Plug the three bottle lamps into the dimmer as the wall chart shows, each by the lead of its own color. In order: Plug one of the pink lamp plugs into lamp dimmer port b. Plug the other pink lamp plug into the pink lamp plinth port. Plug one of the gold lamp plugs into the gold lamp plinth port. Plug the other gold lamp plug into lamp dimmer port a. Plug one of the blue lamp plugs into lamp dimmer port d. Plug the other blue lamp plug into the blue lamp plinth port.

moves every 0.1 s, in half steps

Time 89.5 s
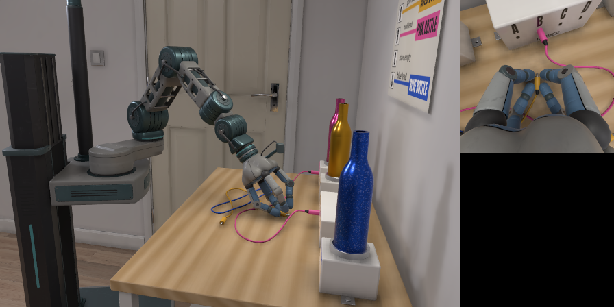C514 R535596485554576465416546470018t500481658i519500658m500519657r481500657e458502546

Rt500502498i496500498m500497498r503500498
Rt500502498i496500497m500495497r505500497
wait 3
R500502500
R500500500
R500498500
hold
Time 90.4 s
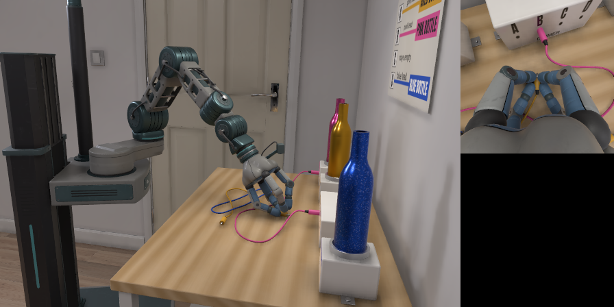C514 R535597485554576465416546470015t500484656i515500655m500518656r482500656e458502546

R500496500
R499494498
R499488498
R499484496
R502474492
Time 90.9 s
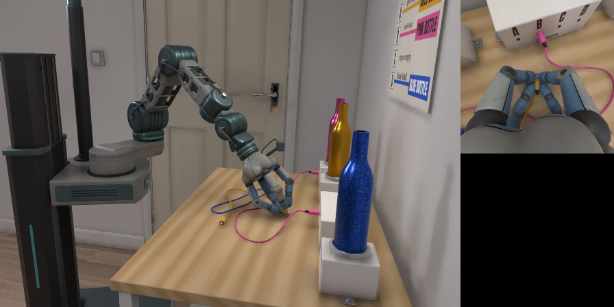C514 R535594484554576465416545470015t500484656i515500655m500518656r481500656e458501546

R504464485
R506458481
R508458476
R506468477
R503484486
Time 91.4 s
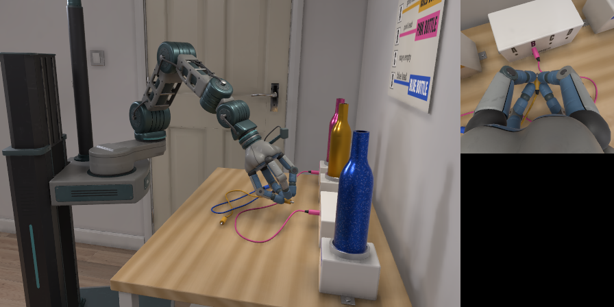C514 R536585480554576465416546470015t500484656i515500655m500518656r481500656e457499545

hold
hold
hold
hold
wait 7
R514490507501506502500
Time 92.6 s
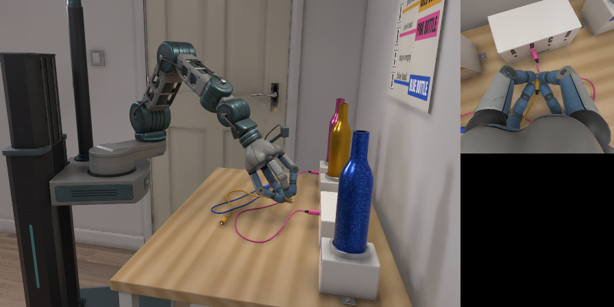C514 R537584479554577465416545470015t500484656i515500655m500518656r481500656e457498545

R529478514501514502500
R546468522502524503500
R557464524504534507500
R571462522507542507500
R579468516507544507500e582540514
